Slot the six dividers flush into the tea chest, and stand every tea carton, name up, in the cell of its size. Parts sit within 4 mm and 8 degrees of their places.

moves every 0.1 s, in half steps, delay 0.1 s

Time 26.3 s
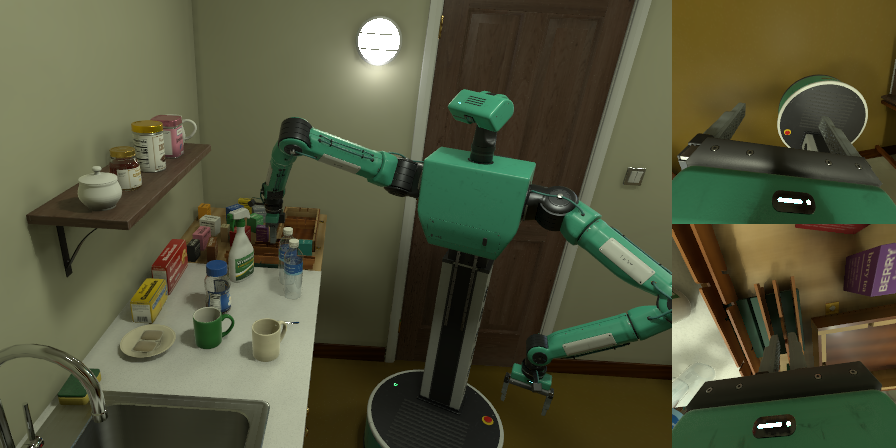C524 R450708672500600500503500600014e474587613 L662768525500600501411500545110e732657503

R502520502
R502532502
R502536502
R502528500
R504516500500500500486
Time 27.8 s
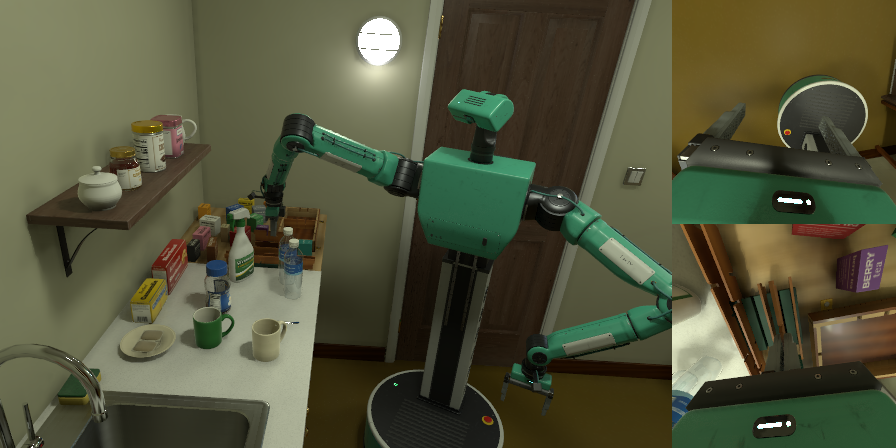C524 R450698672500600500511500599003e477582608 L662768525500600501411500545110e732657503

R515476525500560500500
R517486529500562500500
R519492527500562498500
R519492527500560500500
R517494523500560500500
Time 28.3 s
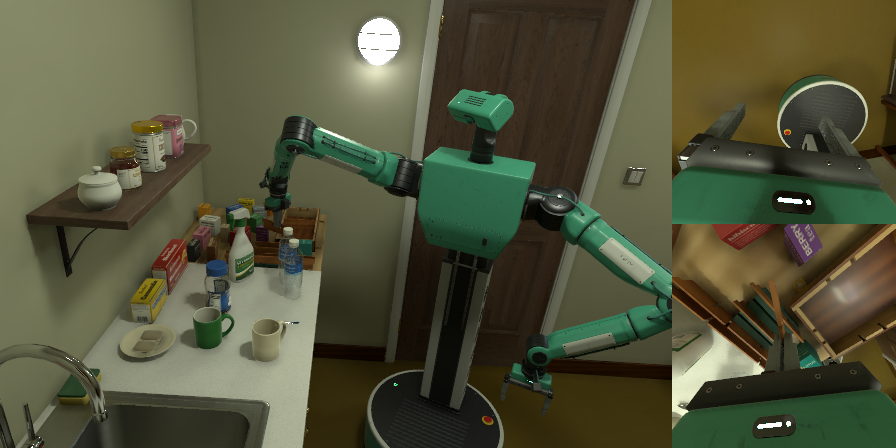C524 R454694678500600500562500579003e477584607 L662768525500600501411500545110e732657503

R517496523500562500500
R517496525500562500500
R515496523500560500500
R515498523500560500500
R517498523500562500500
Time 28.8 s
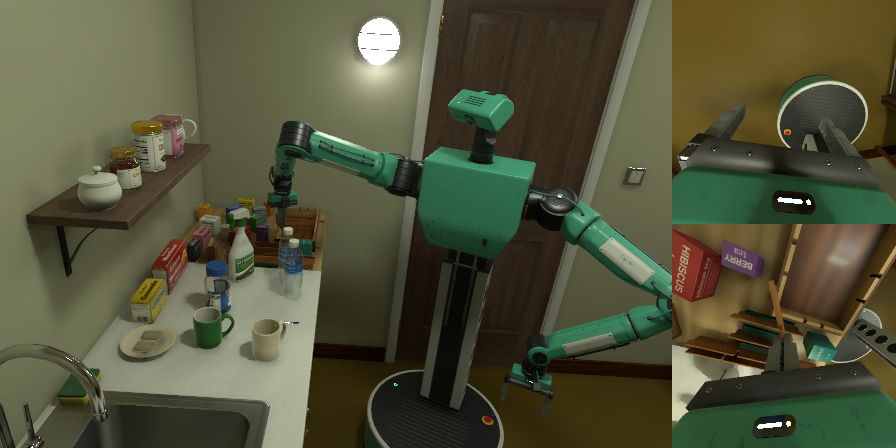C524 R458693684500600500594499534003e475588608 L662768525500600501411500545110e732657503

R517498523500562500500
R515498521500560500500
R515498521500560500500
R515498521500560500500
R515498521500562500500
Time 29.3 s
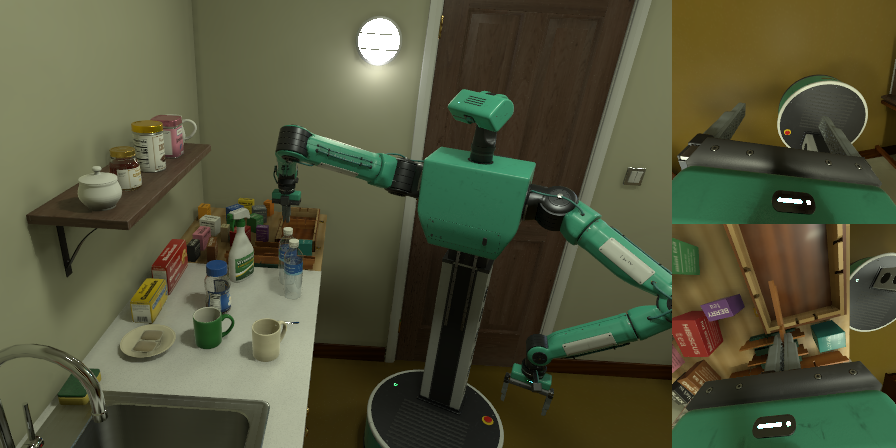C524 R462693689501600500598500478003e473592610 L662768525500600501411500545110e732657503

R515498523500562500500
R517500523500562500500
R517500523500560502500
R517500523500560502500
R517502523500560500500
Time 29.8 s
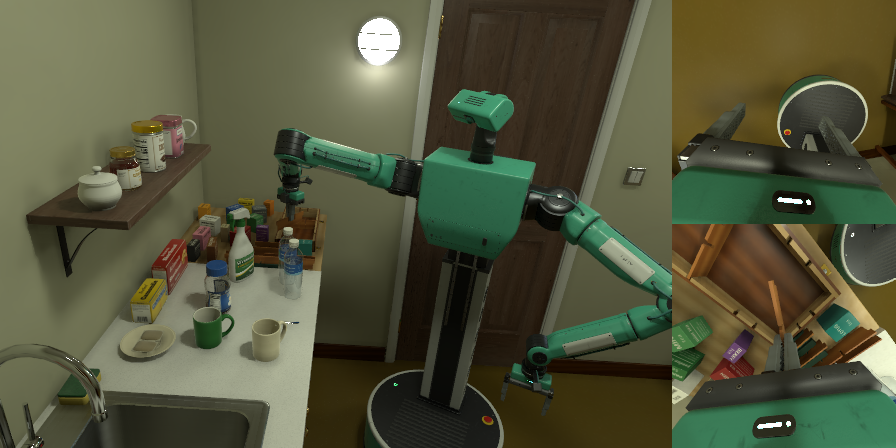C524 R465693695500600500571500429003e471595614 L662768525500600501411500545110e732657503

R517504523500562500500
R517504525500562500500
R519506527500562500500
R519510527500560500500
R517520523500556500500
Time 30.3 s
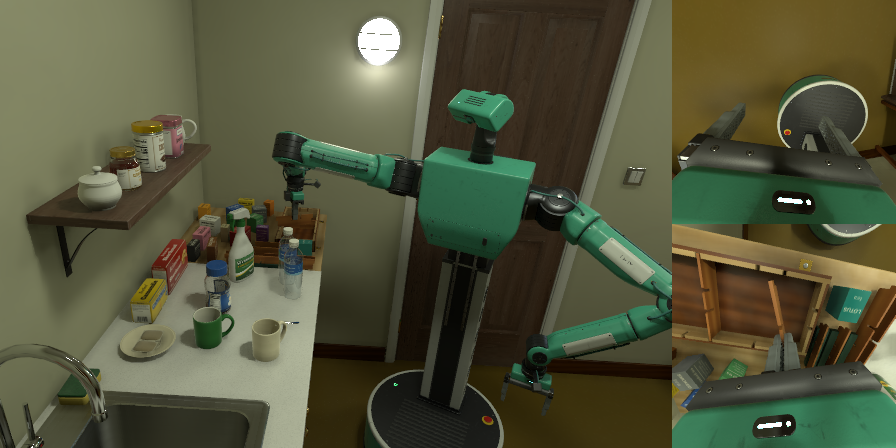C524 R470695701500600500522500402003e469599619 L662768525500600501411500545110e732657503

R513528519500550500500
R508532510500532502500
R504530504
R502516500
hold
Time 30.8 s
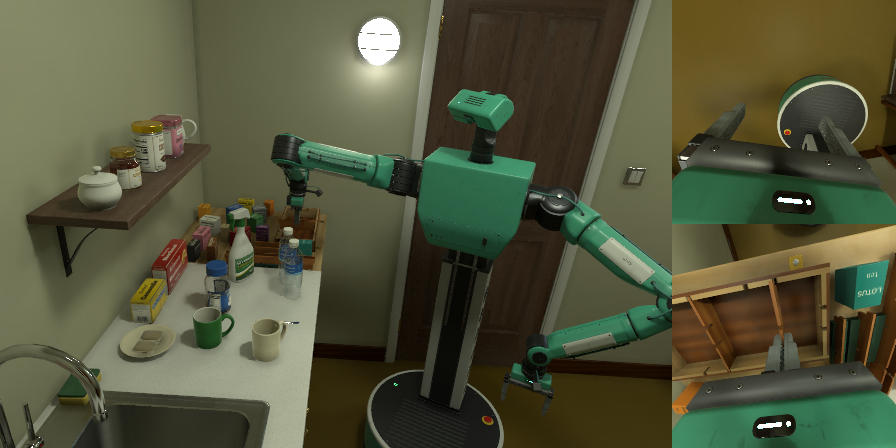C524 R471703703500600500497500400003e467602624 L662768525500600501411500545110e732657503

R504498500
hold
hold
hold
R502502502500500498500
R502508502
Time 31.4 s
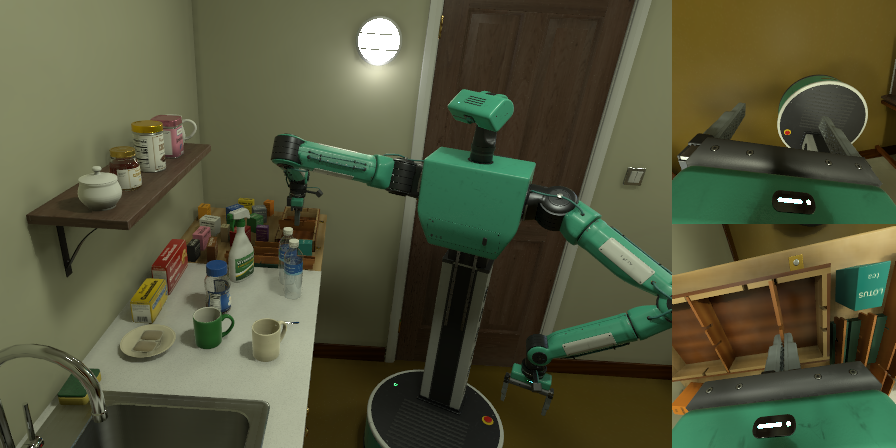C524 R471703703500600500497500400003e467602624 L662768525500600501411500545110e732657503

R502514500
R502520500
R502526500
R502530502
R502536500
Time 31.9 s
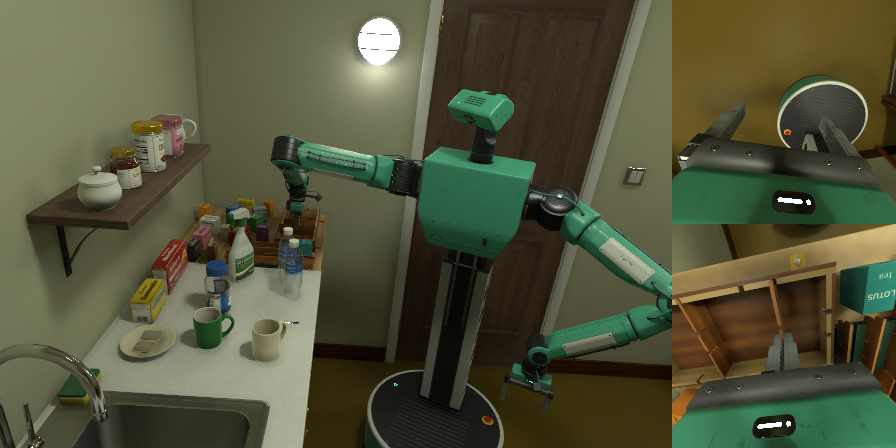C524 R471709703501600500498500400003e467604626 L662768525500600501411500545110e732657503

R504536502
R504528500
R502518500
hold
hold
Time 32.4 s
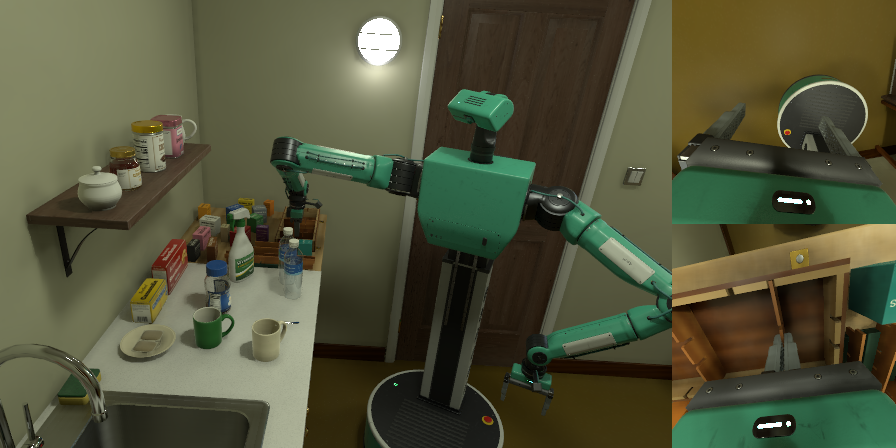C524 R471716703501600501498501400003e466606629 L662768525500600501411500545110e732657503

hold
R502502502498502500511
hold
R502502502500500500500
R502498500
R502492500
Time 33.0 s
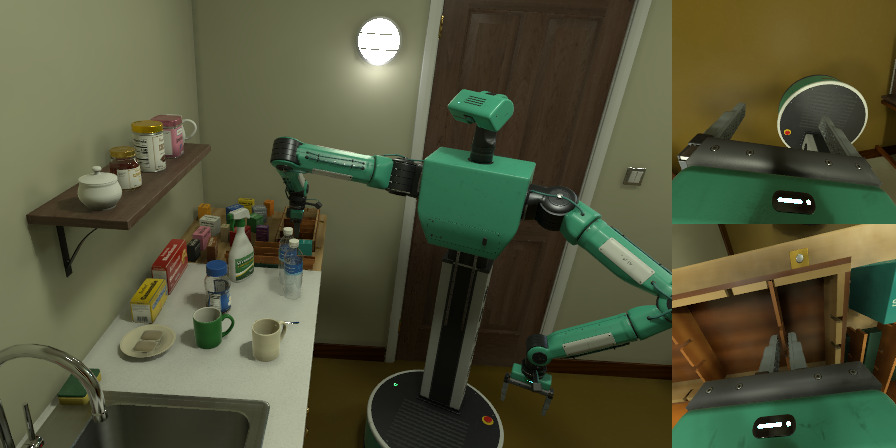C524 R471716704501600500497500400014e466606630 L662768525500600501411500546110e732657503

R502472500
R502448498
R495430484
R486426465
R475446439
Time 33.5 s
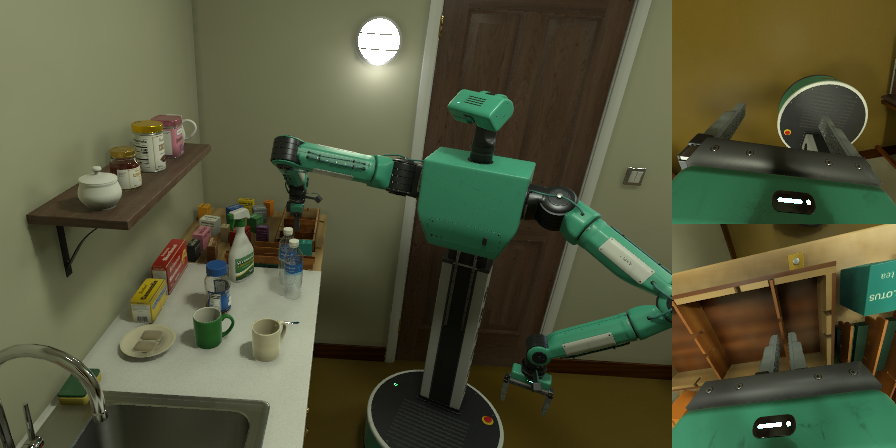C524 R470705701501600500497500400014e468601620 L662768525500600501411500545110e732657503

R466472418
R460490406
R460496404
R460498404
R460500406
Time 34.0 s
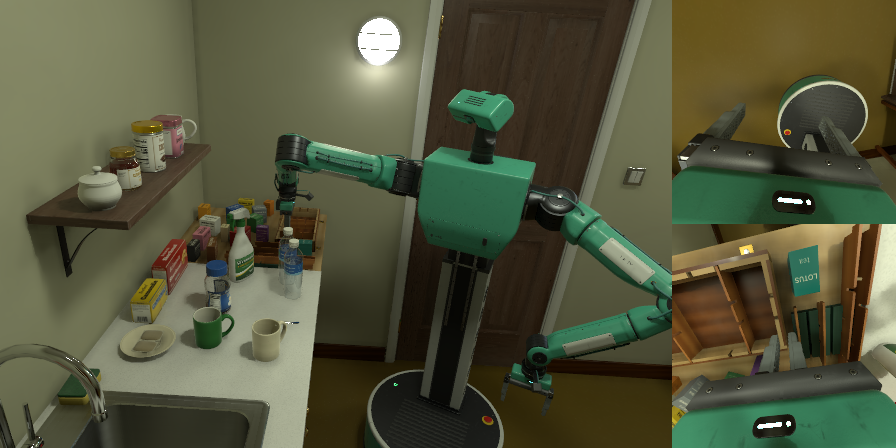C524 R460699678501600501497501400014e475596599 L662768525500600501411500546110e732657503

R458504406
R460510410
R469522424
R477532445
R487534471
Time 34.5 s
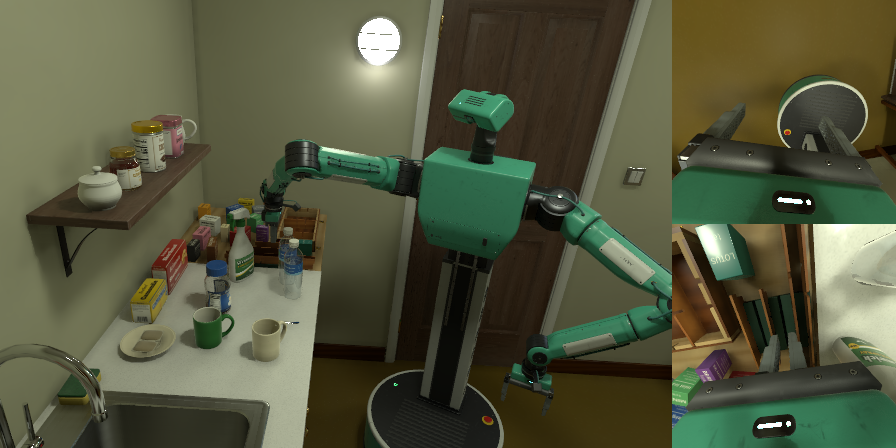C524 R450703656501600501497501400014e482598585 L662768525500600501411500546110e732657503

R496528492
R502516502
hold
hold
hold
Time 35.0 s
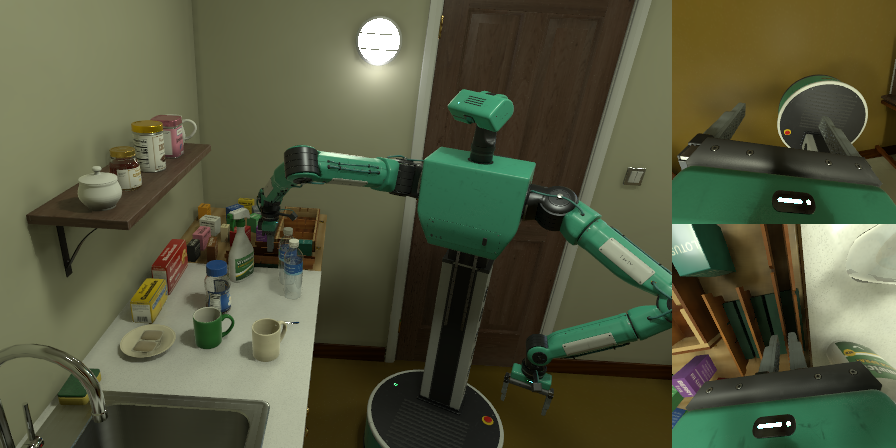C524 R449708653501600500497501400014e481600585 L662768525500600501411500545110e732657503

R502510500
R502522502
R502532502
R502534500
R502528500
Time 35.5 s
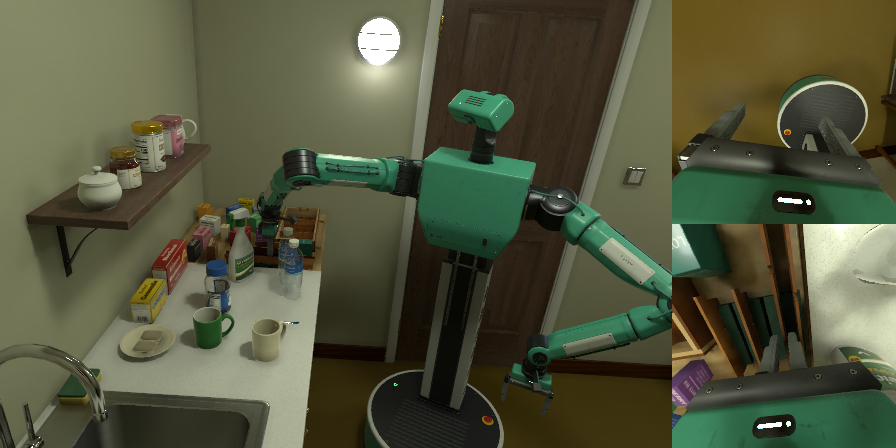C524 R449714653501600500497500400014e480604586 L662768525500600501411500545110e732657503

R502518502500500500486
hold
hold
hold
R502494502
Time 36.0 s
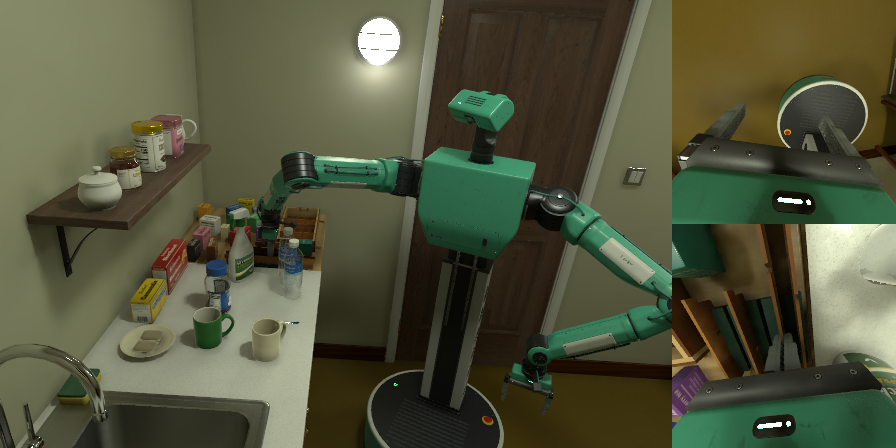C524 R449717653501600500497500400003e479606587 L662768525500600501411500545110e732657503

R500472502
R500444500
R502416500
R506402506500496500500
R516416539500480500500
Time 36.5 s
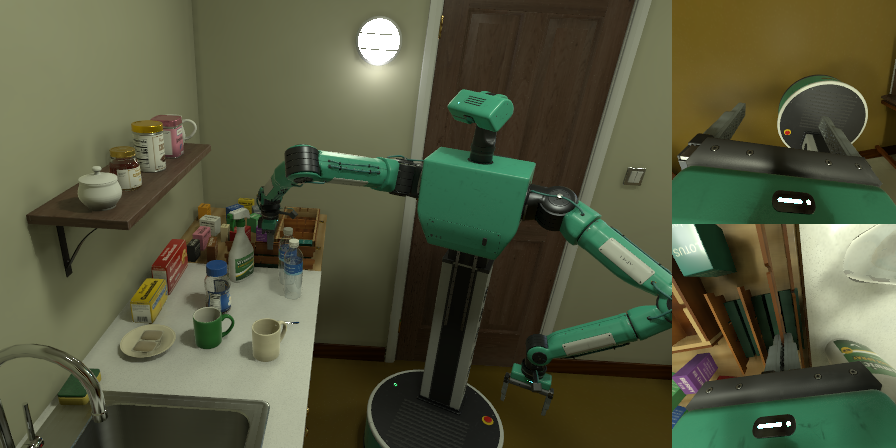C524 R449701654500600501498501400003e483597583 L662768525500600501411500545110e732657503

R527444571500464500500
R536472596498452500500
R537488604500446500500e466484579
R539496602500442500500
R540496596502440500500
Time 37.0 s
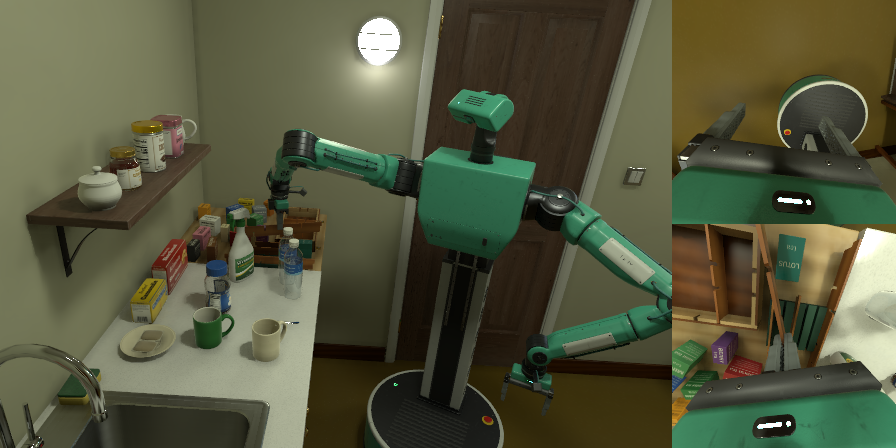C524 R458693676500600500540499408003e477590600 L662768525500600501411500545110e732657503

R538496592502438500500
R538498592500438500500
R536498592500438500500
R538498594500438500500
R538498596502438500500
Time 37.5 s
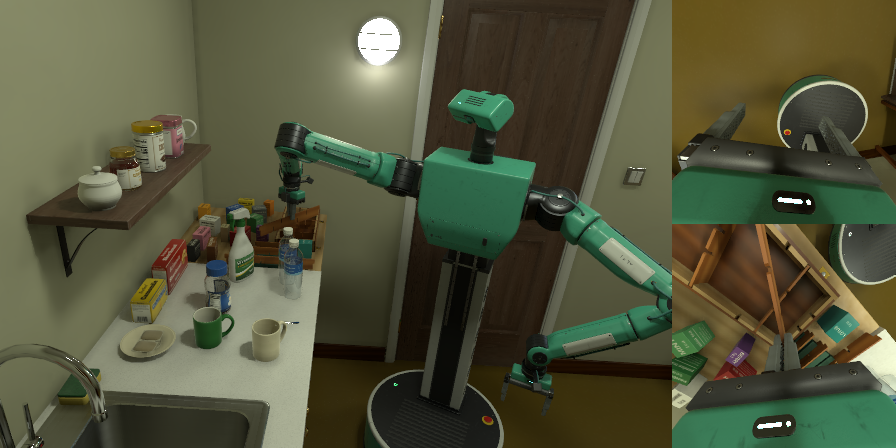C524 R467693700501600500583499444003e471591621 L662768525500600501411500545110e732657503

R539500598502440502500
R541504600500442502500
R539510598500446500500
R532524582502458500500
R523536557502470500500
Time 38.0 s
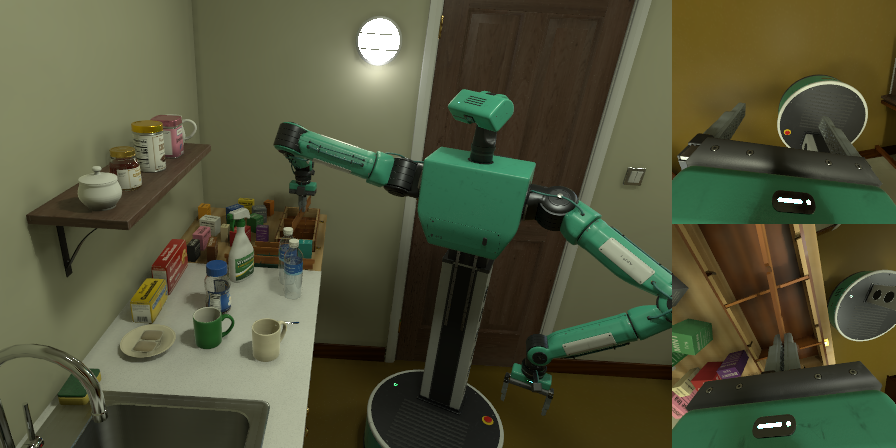C524 R477696725501600500600499490003e468597644 L662768525500600501411500545110e732657503

R515538529500484500500
R508530508
R502516500
R502504500
hold
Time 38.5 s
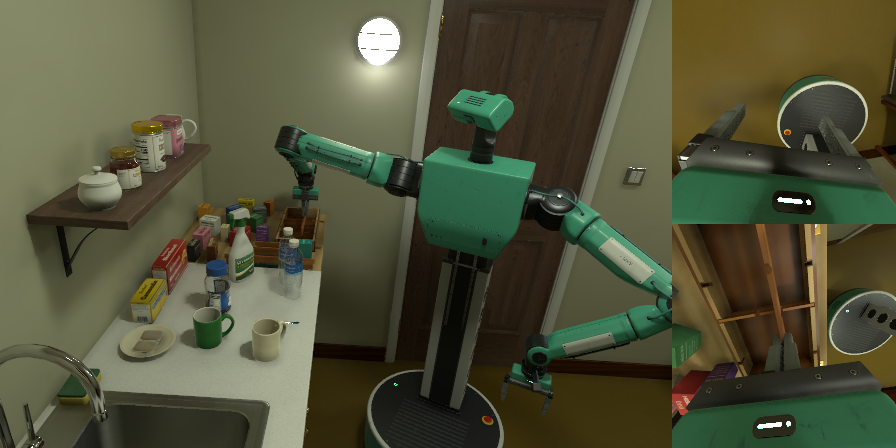C524 R478703729501600500600499497003e468601650 L662768525500600501411500545110e732657503

hold
R502502502
R502508502
R502514500
R502520500
R504526500
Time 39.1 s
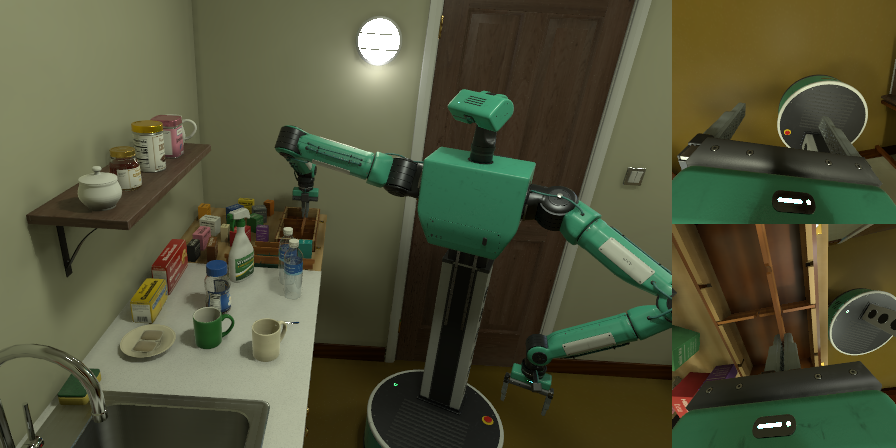C524 R478705729501600500600499497003e468602652 L662768525500600501411500546110e732657503

R504532502
R502536502
R500536500
R502528500
R502516500
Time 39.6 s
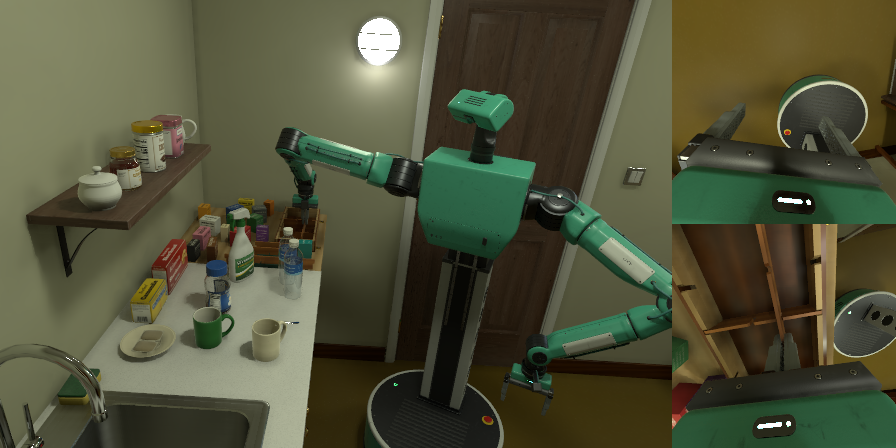C524 R478715729501600500600499497003e468604656 L662768525500600501411500545110e732657503

R504506500
hold
hold
hold
R502500500500500500511
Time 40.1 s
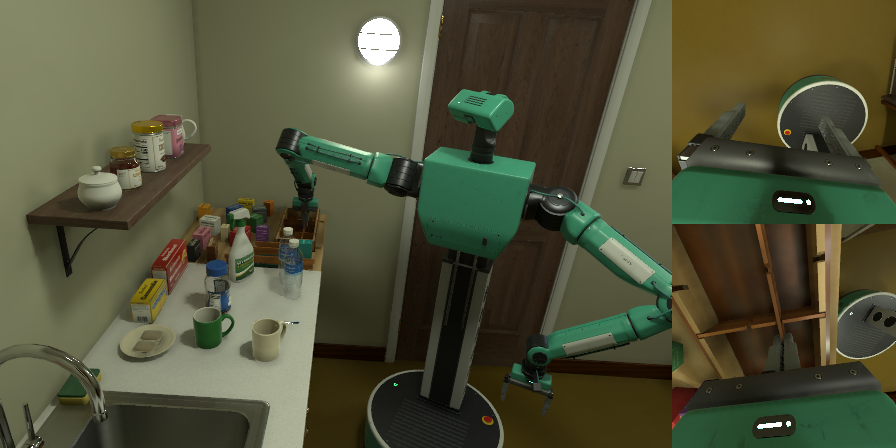C524 R478716729501600500600499497003e468605656 L662768525500600501411500545110e732657503

hold
hold
hold
R502494502
R502468502
R500442498500498500500
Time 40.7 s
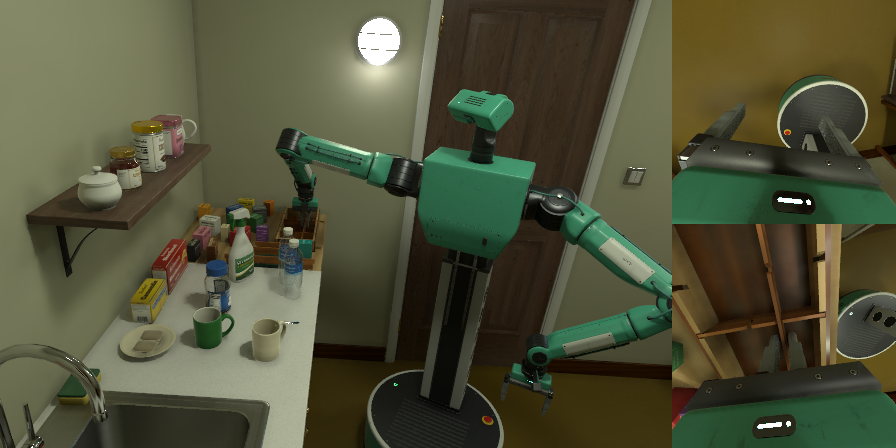C524 R478714729501600500600499497014e468604655 L662768525500600501411500545110e732657503

R493426476500488502500
R484426449498476502500
R476448421498462500500
R469476402500452498500
R463492394500444500500
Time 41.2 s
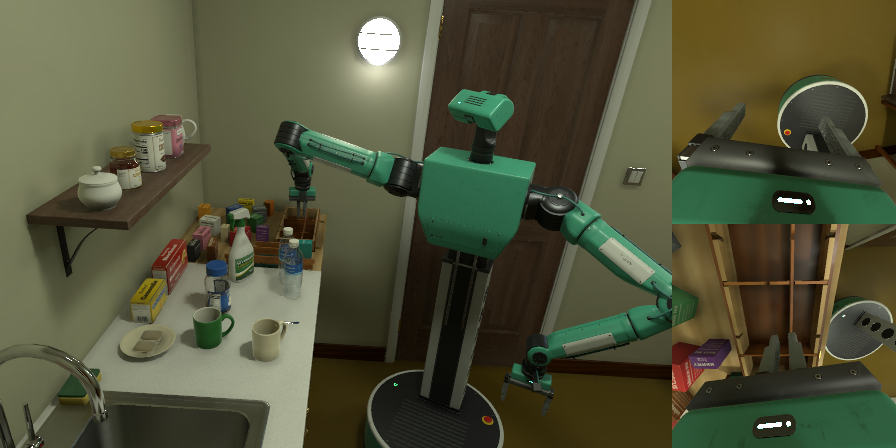C524 R473700713501600500597499523014e469593637 L662768525500600501411500545110e732657503

R463496392500438500500e520452425
R465498394500436500500e523454431
R467498396498436500500
R467498398498434500500
R465498396500434500500
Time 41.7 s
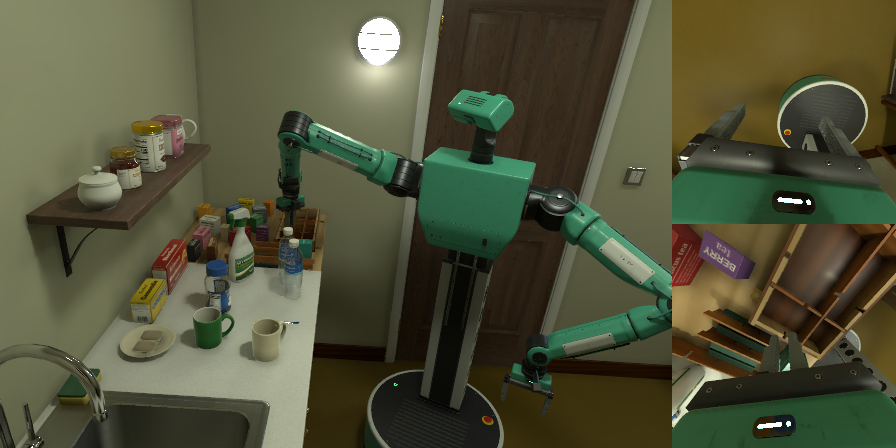C524 R463699685500600500568500573014e475582619 L662768525500600501411500545110e732657503

R463498394500436500500
R463498392498438500500
R465502394498442500500
R465508396500446500500
R468520408500454500500
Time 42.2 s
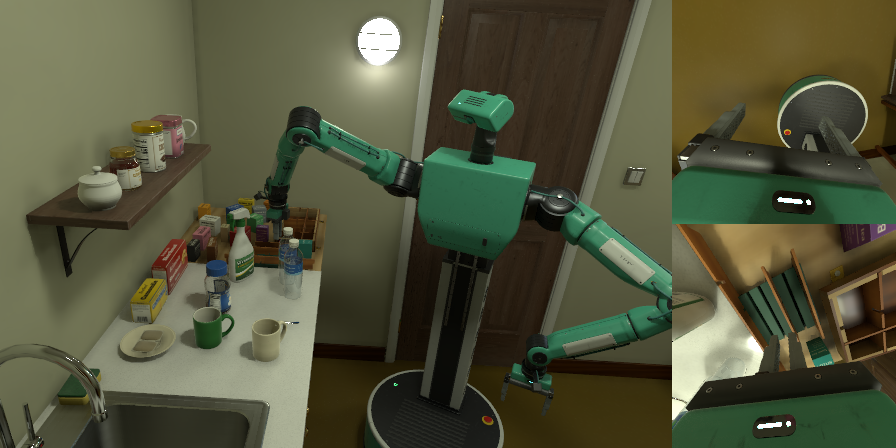C524 R453700657500600501519499598014e482577603 L662768525500600501411500546110e732657503

R475530429498466500500
R486534459498480500500
R497532488
R502520502
hold
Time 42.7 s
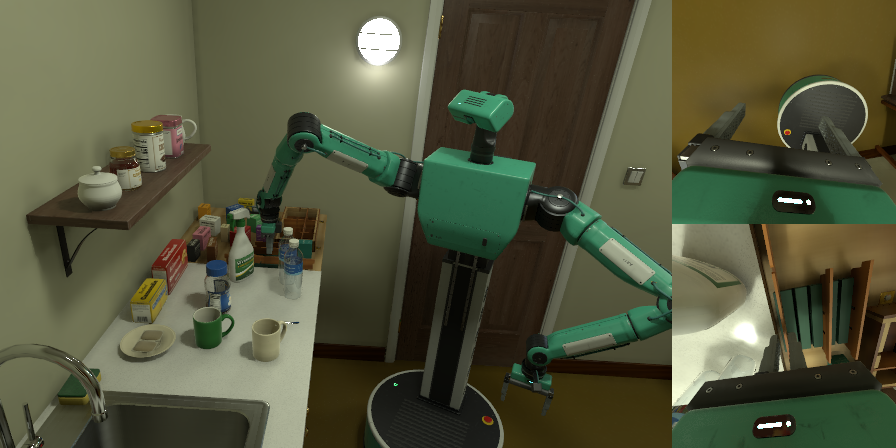C524 R449708647501600501502499600014e481580600 L662768525500600501411500546110e733657503

hold
hold
R502508500
R500522502
R500532502
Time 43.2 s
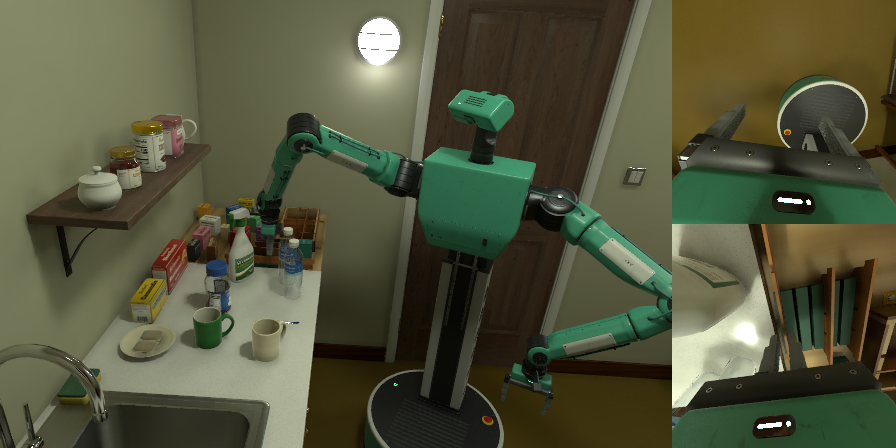C524 R449710647500600500502500600014e480582601 L662768525500600501411500545110e733657503

R502536502
R502528502
R502516502500500502486
R502506500
hold
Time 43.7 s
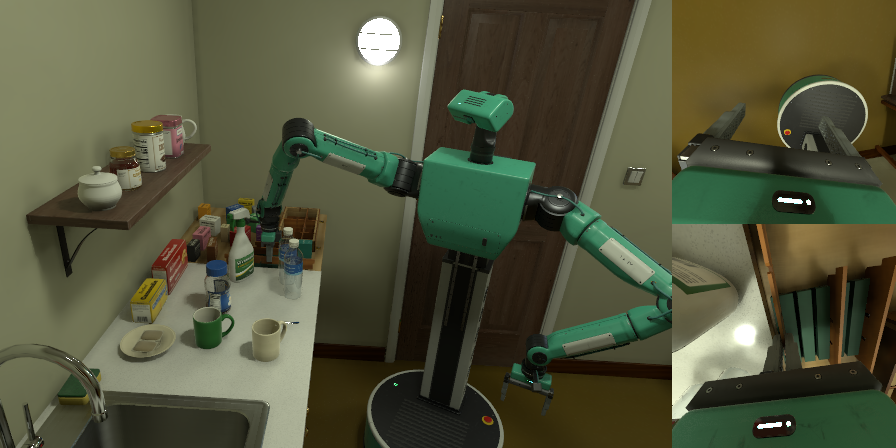C524 R449717647500600500502500600003e477585604 L662768525500600501411500545110e732657503

hold
R502496502
R502472502
R500442502
R502412500
R506400508500504498500
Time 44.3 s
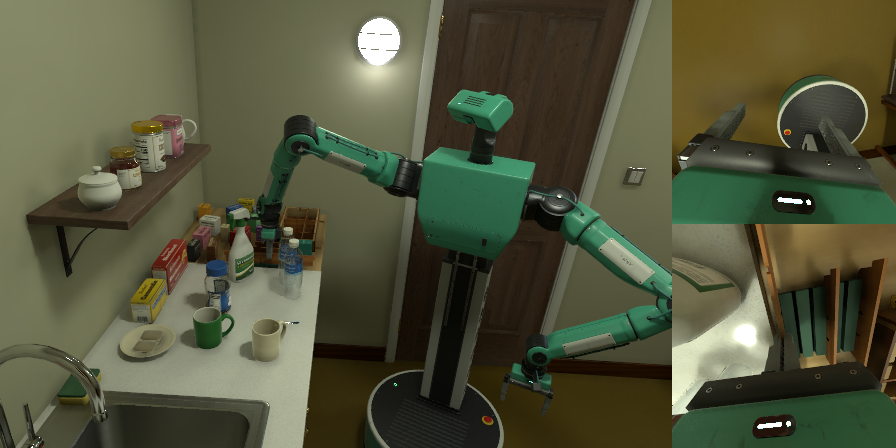C524 R449709647500600500503500600003e482579600 L662768525501600501411500545110e732657503

R512416541500520498500
R520446577500536500500
R523474601500548500500
R525488609500554500500
R527496609500558500500
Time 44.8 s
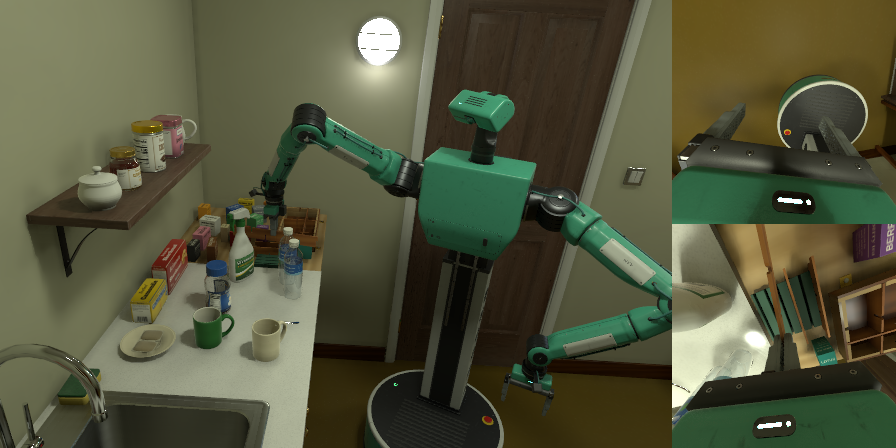C524 R453693663500600500530500595003e482575605 L662768525500600501411500546110e733657503

R527498605500560500500
R527498603500562500500
R525498603500562500500
R525500601500562500500
R525500601502562500500
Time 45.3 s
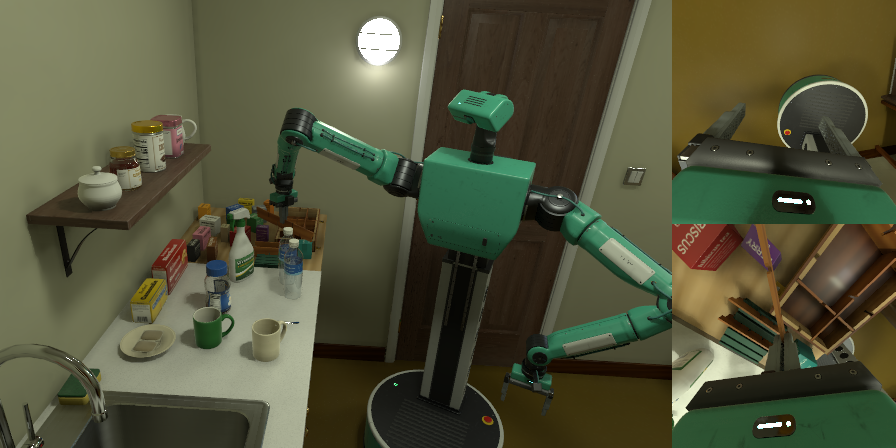C524 R460693691500600499576500565003e474583621 L662768525500600501411500545110e732657503

R527498603502560500500
R527498605500560500500
R529504609500556500500
R527512605500550500500
R524524587502542500500
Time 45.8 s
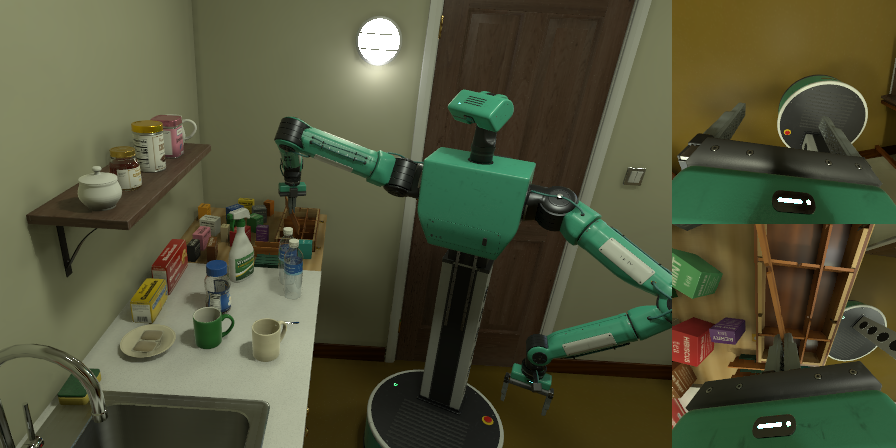C524 R466694718501600500599499516003e469594641 L662768525500600501411500545110e732657503

R517536563502530500500
R508538532502516502500
R506532510
R502516500
hold
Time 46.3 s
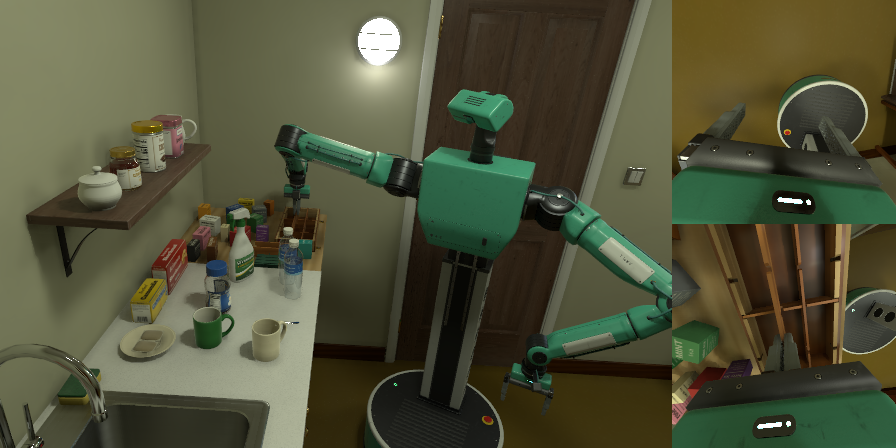C524 R469703729500600500600500497003e468600650 L662768525500600501411500545110e732657503

R502498500
hold
hold
R504502500
R504506500
R502514500
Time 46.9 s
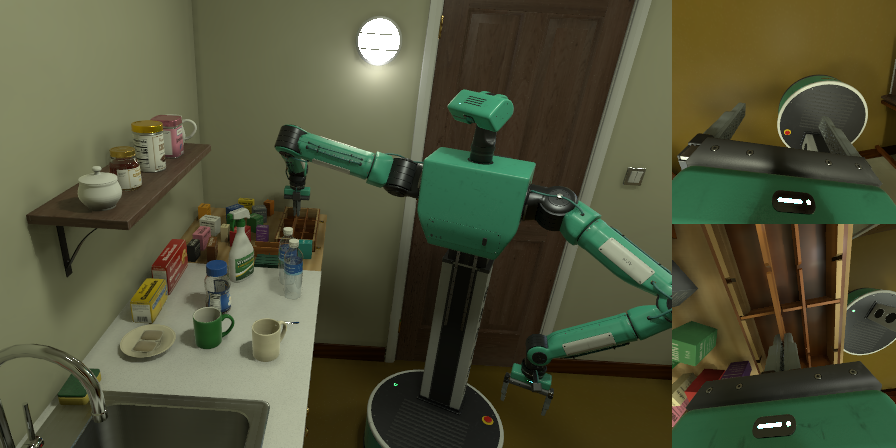C524 R469704729500600500600500497003e468600650 L662768525500600501411500546110e732657503

R502520500
R502526502
R504530502
R504536500
R502536500500500500500
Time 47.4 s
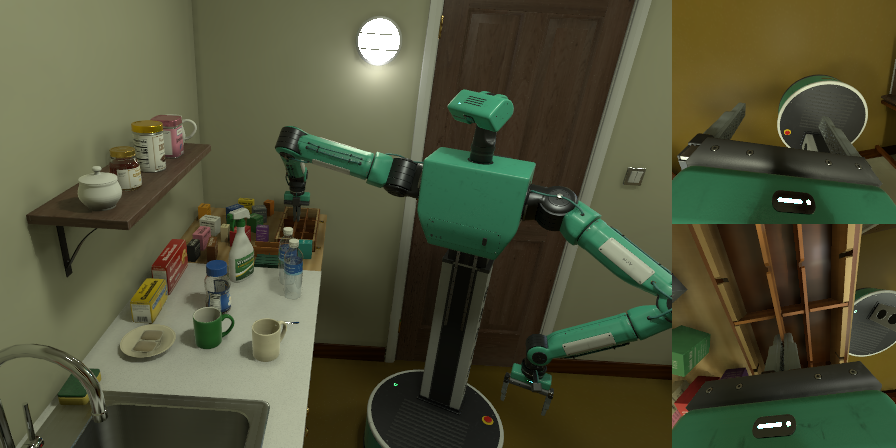C524 R469712729500600500600500497003e468603654 L662768525500600501411500545110e732657503

R502528500
R502516502
R502506500
hold
hold
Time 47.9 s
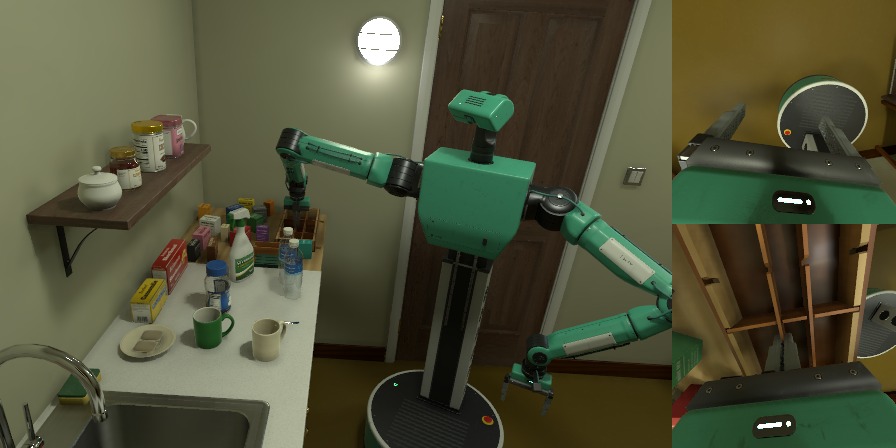C524 R469716729500600500600500497003e468604656 L662768525500600501411500545110e732657503

R502502500500500500511
hold
hold
hold
R504494502
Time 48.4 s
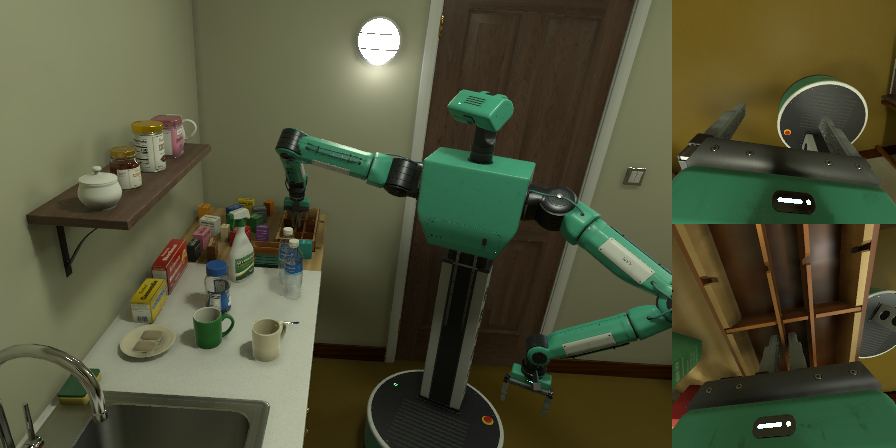C524 R469716729500600500600500497014e468604656 L662768525500600501411500545110e732657503

R504472502
R502448498500502500500
R497430484500512500500
R492426468500526500500
R484446447500542500500
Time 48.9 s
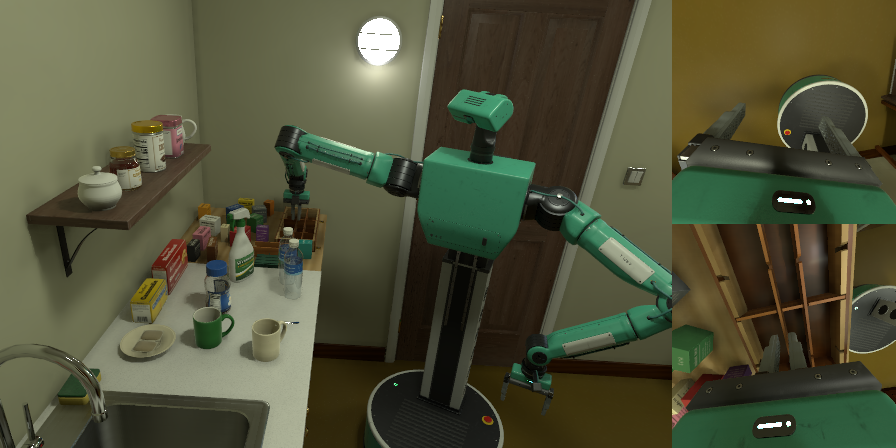C524 R468703726500600500599500488014e468599647 L662768525500600501411500545110e732657503

R479472435498554500500
R477488431498558500500
R479494435500560500500
R481498439500558500500
R483498441498558500500
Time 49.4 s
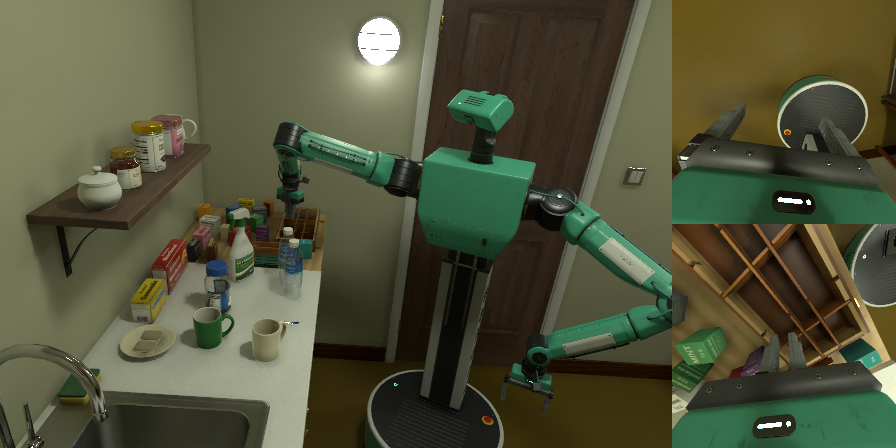C524 R462700708500600501580500440014e469594631 L662768525500600501411500546110e732657503

R483498441498560500500
R483498441500560500500
R481498439500558500500
R481500437498558500500
R479504433498560500500
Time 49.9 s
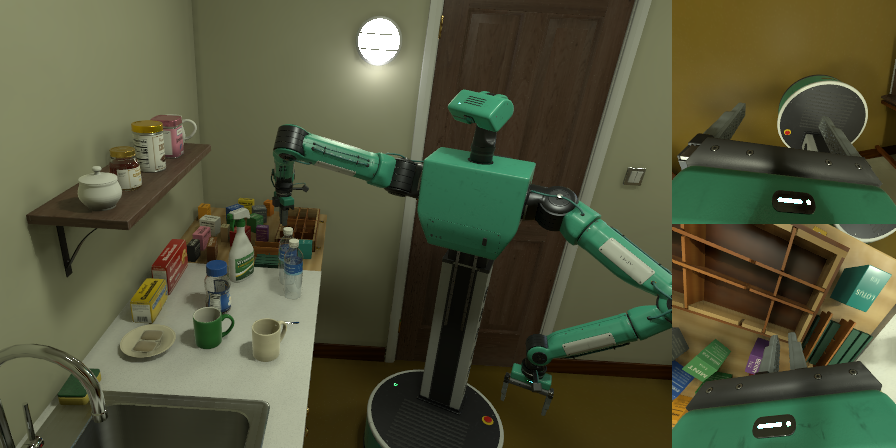C524 R456700692500600500538500408014e471593617 L662768525500600501411500545110e732657503

R479510433498558500500
R481520437500552500500
R486530449500542500500
R491534472500524500500
R498528492
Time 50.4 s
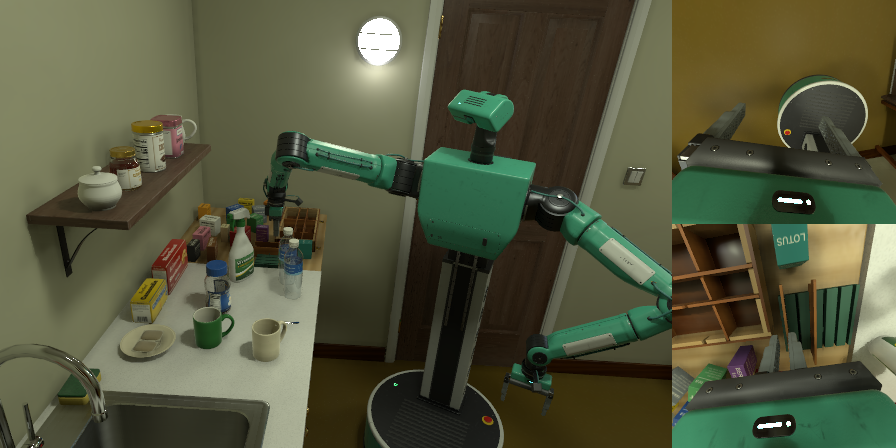C524 R451706678501600501498501400014e473597606 L662768525500600501411500546110e732657503

R502516502498502500500
hold
hold
hold
hold
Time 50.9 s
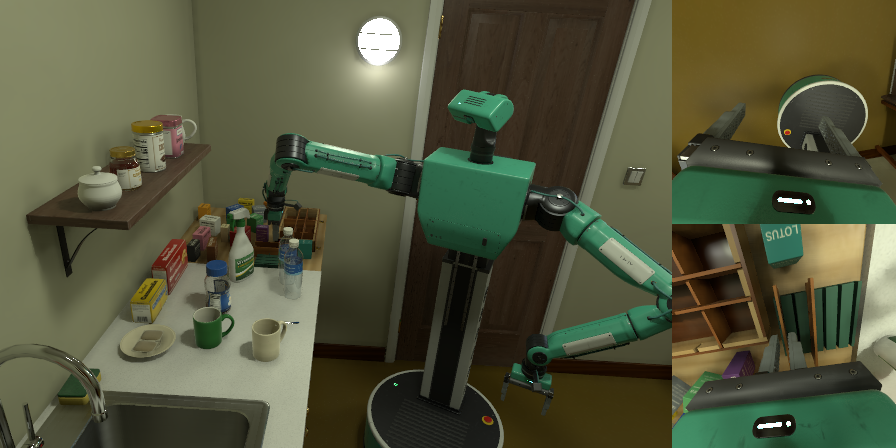C524 R451708678501600500497500400014e472598607 L662768525500600501411500545110e732657503

R502508502
R502522502
R502532502
R502536502
R502528502
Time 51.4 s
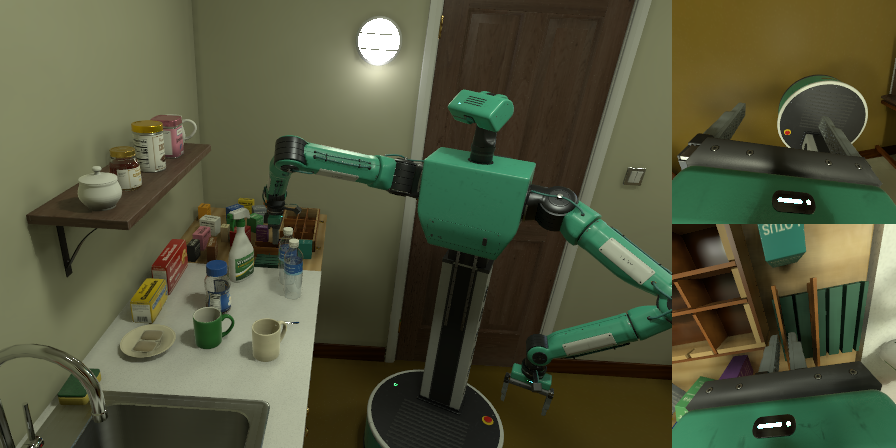C524 R451714678501600500497500400014e470601610 L662768525500600501411500545110e732657503

R502516500
R502506500
hold
hold
R502498502500500502486
